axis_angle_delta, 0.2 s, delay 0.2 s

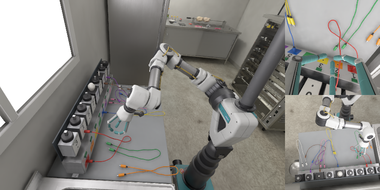R 637 25 138, 37 -8 -92, 25 97 1, 19, tips 0 -26 199, 9 5 200, -9 5 200. Base. Camera 533 520 781, -4 -79 -61, -100 -2 9

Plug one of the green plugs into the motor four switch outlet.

position: 1.0 -0.8 -7.9; rotation: 0.13 0.50 0.86 1.0; gripper: 1.9; thumb: 0.0 0.0 0.0; index: 0.0 0.0 0.0; middle: 0.0 0.0 0.0
base: 0.0 0.0 0.0
